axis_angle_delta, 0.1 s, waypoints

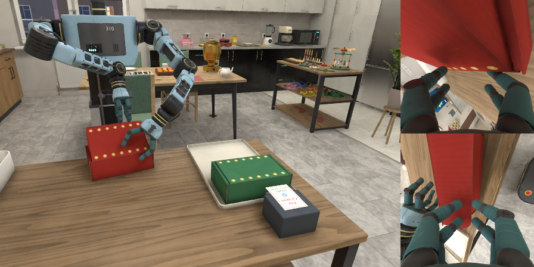R 348 48 958, 54 5 -84, -84 -9 -54, 16, tips 19 -16 131, 19 16 131, -19 16 131, -19 -16 131. L 547 57 903, 7 -70 -71, 38 67 -63, 68, tips 18 42 131, 19 -43 131, -19 -42 131, -19 42 131. Base. Camera 1488 -33 1371, -86 33 -40, 35 94 2

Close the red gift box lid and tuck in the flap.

right position: 0.4 0.0 -1.0; rotation: 0.09 -1.00 0.00 5.8; gripper: 1.6; thumb: 0.0 0.0 0.0; index: 0.0 0.0 0.0; middle: 0.0 0.0 0.0; ring: 0.0 -0.1 0.0
left position: 0.0 0.0 0.0; rotation: 0.44 0.89 0.12 0.3; gripper: 6.8; thumb: 0.1 -0.1 0.0; index: 0.0 0.0 0.0; middle: 0.0 0.0 0.0; ring: 0.0 0.0 0.0
base: 0.0 0.0 0.0
